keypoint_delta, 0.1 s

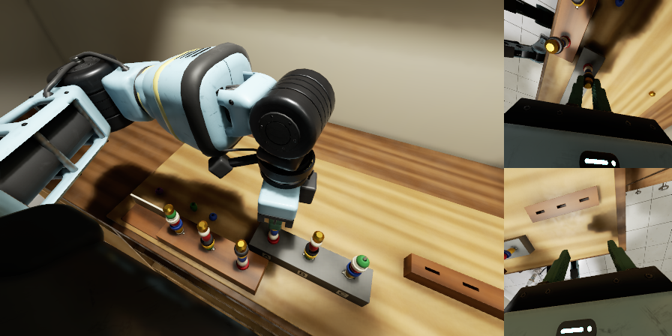R 401 306 13, -1 100 0, 89 0 -46, 70. L 43 334 193, 0 100 0, 23 -1 97, 17. Base. Camera 1268, 0 74 68, 100 0 0

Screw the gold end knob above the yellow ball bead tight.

R500500500 L500501500487500516513500484 B500500500
